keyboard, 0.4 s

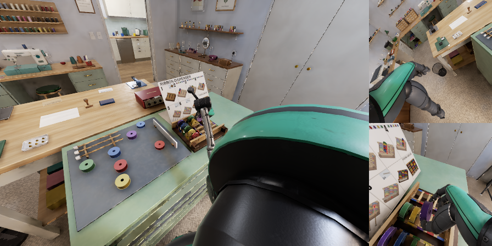R 113 438 611, -25 90 34, 77 -2 63, 33, tips 15 14 124, 15 78 125, 6 45 63, -10 43 56, -22 41 51. L -564 109 -185, 0 100 0, 74 0 -67, 96, tips 15 12 123, 21 -106 124, 4 -106 125, -13 -107 122, -28 -104 102. Base. Head -48 37. Camera 563, 3 63 77, 100 -4 0

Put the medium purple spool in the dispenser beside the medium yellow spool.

R> d3 f2 w1 k1 e2 j2 x15
